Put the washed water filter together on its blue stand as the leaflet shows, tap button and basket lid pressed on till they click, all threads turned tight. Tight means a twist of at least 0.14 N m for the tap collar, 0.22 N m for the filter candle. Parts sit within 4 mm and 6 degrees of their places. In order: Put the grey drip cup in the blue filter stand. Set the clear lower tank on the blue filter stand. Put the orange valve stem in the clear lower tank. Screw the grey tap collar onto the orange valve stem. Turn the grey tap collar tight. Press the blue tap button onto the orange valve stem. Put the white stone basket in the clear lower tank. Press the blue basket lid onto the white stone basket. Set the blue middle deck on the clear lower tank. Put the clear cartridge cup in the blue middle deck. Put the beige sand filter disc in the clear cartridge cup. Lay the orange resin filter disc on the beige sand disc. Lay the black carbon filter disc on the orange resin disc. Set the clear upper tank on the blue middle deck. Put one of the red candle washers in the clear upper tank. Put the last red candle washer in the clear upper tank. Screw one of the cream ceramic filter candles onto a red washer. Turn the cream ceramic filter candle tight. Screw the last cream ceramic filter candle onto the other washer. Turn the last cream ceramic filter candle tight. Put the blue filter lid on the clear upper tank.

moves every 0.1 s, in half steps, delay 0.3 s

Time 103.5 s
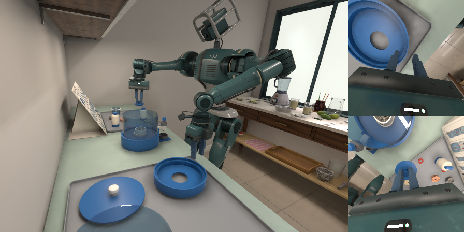C516 R458557491500600499400500500015e456508570 L533585396499600499574501567037e599495405

R522524407
R518552421
R513572439
R507572458
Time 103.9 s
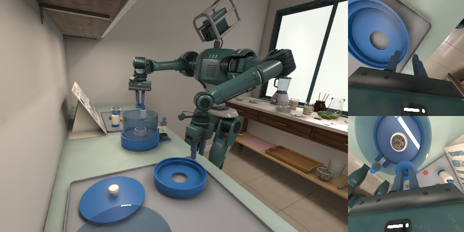C516 R464557469500600499400500500015e460507547 L533585396499600499574501567037e599495405

R505562475
R502548488500502500500
R500532496
R498520499
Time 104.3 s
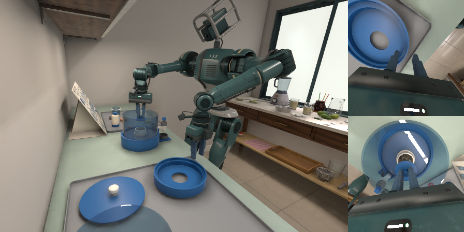C516 R467571457500600499400500500015e468512533 L533585396499600499574501567037e599495405

R500512500
R500506500
hold
hold
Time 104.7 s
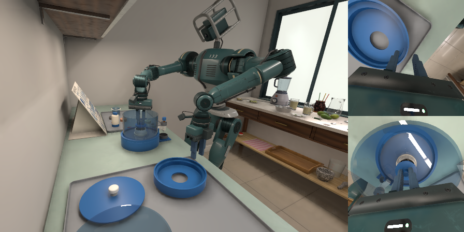C516 R467577456500600500400500501015e471515531 L533585396499600499574501567037e599495405

hold
hold
R500502500
R497506501
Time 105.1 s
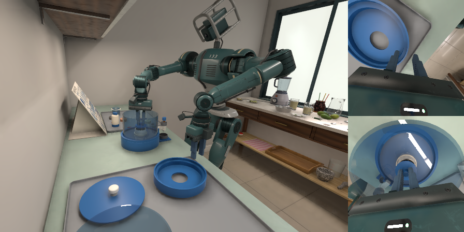C516 R467578456500600499400500501015e471516531 L533585396499600499574501567037e599495405

R497510501
R498510499
R498510499
R500512500
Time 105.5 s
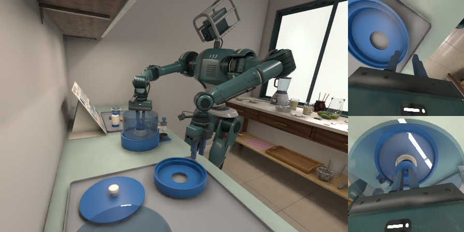C516 R466579456500600499400500501015e471516531 L533585396499600499574501567037e599495405

R500512500
R500510500
R500510500
R500512500
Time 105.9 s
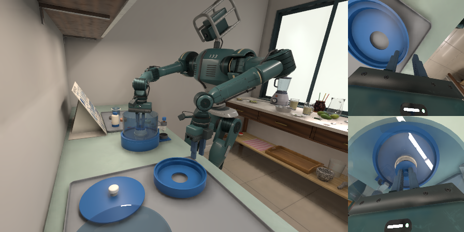C516 R466581456500600500400500501015e472517530 L533585396499600499574501567037e599495405

R500514500
hold
hold
hold
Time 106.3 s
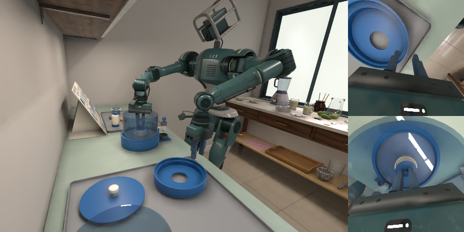C516 R466582456500600499400500501015e472518530 L533585396499600499574501567037e599495405

R500510500
R500506500
R500500500
R500498500
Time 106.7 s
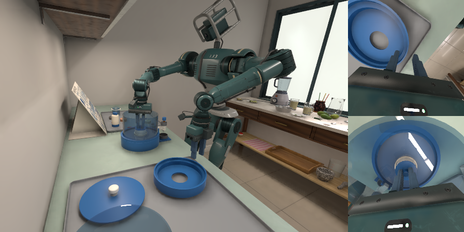C516 R466582456500600499400500501015e472518530 L533585396499600499574501567037e599495405

hold
hold
hold
R498498499500500500514 L498508499
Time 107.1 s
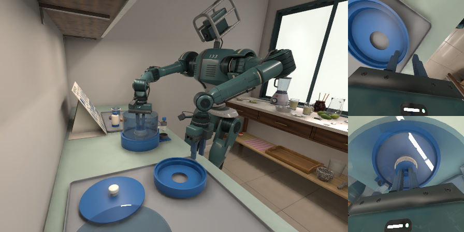C516 R466582456500600500400500501015e472518530 L533585396499600499574501567037e599495405

R498496499 L497516501
R500480500 L497516501
R498460504 L500510500
R490440518500502500500 L500504500
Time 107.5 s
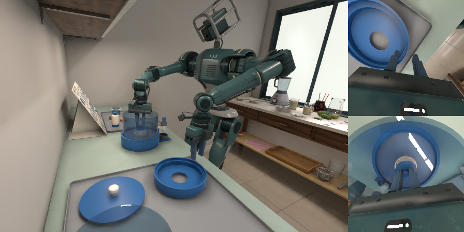C516 R466581456500600499400500501027e472517530 L533587396499600499574501567037e598496405

R483428532500506500540
R473422545500510500540
R467426555500512500535
R460450569501514498500
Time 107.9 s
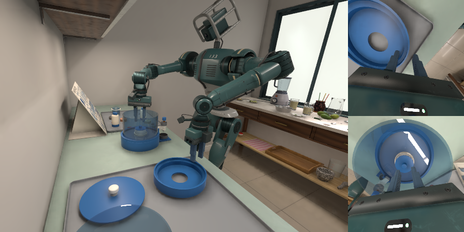C516 R465571458500600499400500503033e469514532 L533588396499600499574501567037e598497405

R451480580501516498500
R448500586500516500500
R447512587500516500500
R448518586501516498500
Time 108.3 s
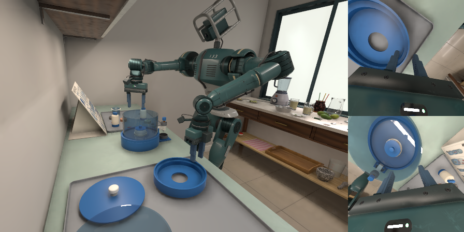C516 R455558474500600499401500514072e460507550 L533588396499600499574501567037e598497405

R448522586501518498500
R448522586502518501500
R447520587502518501500
R449520588500518500500
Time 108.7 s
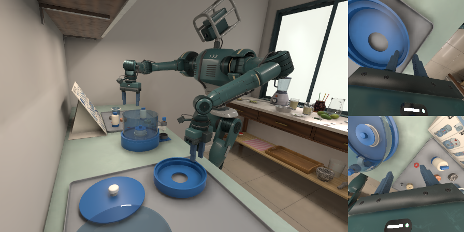C516 R445561491500600499403500525073e456508564 L533588396499600499574501567037e598497405

R448520586500518500500
R448520586501516498500
R448520586500516500500
R447520587500518500500
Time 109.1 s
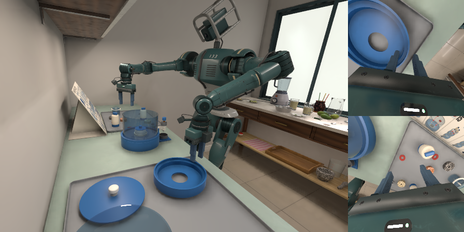C516 R433565511499600499408500539073e456509581 L533588396499600499574501567037e598497405

R447520587500518500500
R448520586500518500500e510492540
R448520586502518501500
R448518586500516500500
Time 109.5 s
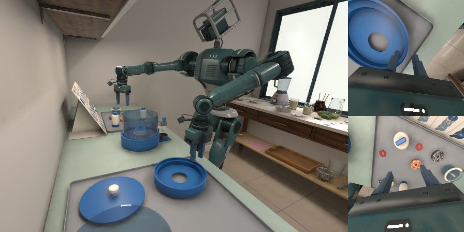C516 R421570530500600499414501550073e458510594 L533588396499600499574501567037e598497405

R448520586500516500500
R448520586502518501500
R449520584500518500500
R453518577500516500500
